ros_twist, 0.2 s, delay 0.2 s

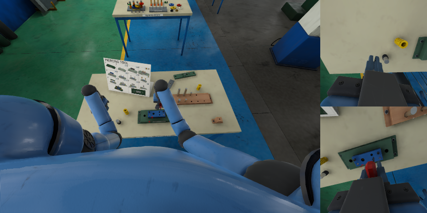R 472 69 177, 0 0 -100, 11 -99 0, 21. L 395 479 145, 0 0 -100, -2 -100 0, 5. Base. Camera 94 11 875, 46 8 -88, 16 -99 0

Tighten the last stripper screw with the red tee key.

right_twist: {linear: {x: -0.008, y: 0.055, z: 0.001}, angular: {x: -0.01, y: 0.00, z: 1.94}}
right_gripper: {position: 0.008}
left_twist: {linear: {x: 0.000, y: 0.000, z: 0.000}, angular: {x: 0.00, y: 0.00, z: 0.00}}
left_gripper: {position: 0.008}
cmd_vel: {linear: {x: 0.000, y: 0.000}, angular: {z: 0.00}}
